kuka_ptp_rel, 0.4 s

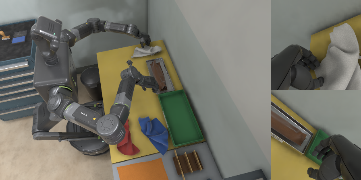R joints 119 45 -108 116 -113 70 -103, 512 -155 134, 0 0 -100, 100 0 0, 30, tips 15 24 125, 21 69 125, 4 69 125, -12 69 122, -28 71 109. L joints 70 47 -62 91 40 -78 61, 613 305 19, 0 -1 -100, -93 -37 0, 26, tips 15 -27 124, 21 -67 125, 4 -67 126, -12 -68 122, -28 -70 109. Torso joints 211. Base. Camera 358 -688 1037, 7 51 -86, 97 -23 -6

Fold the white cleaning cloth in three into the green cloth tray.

L: PTP_REL {A1 -0.33, A2 -0.10, A3 -0.08, A4 -0.17, A5 -0.27, A6 0.35, A7 0.12}
L: GRIP(26.0)
